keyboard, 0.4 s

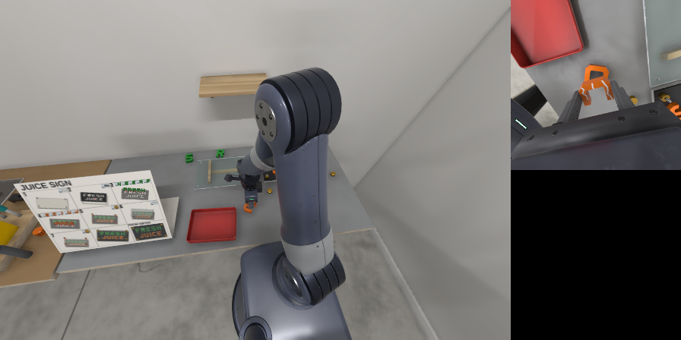R -19 661 353, 0 100 0, -9 0 100, 55. Base. Head -8 52. Camera 749, 0 79 61, 100 0 0

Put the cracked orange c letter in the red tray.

> a69 s59 e1 x7
